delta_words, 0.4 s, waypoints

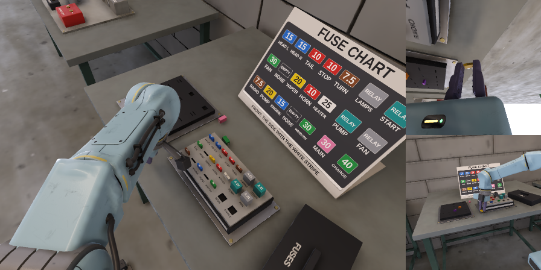R -121 532 359, -18 98 8, -38 0 -93, 18. Base. Camera 585, 1 78 63, 100 -2 0

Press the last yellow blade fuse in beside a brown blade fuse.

R right 30 up 32 near 2 tipnear 6 ccw 18 tipright 27 close 8 B500500500
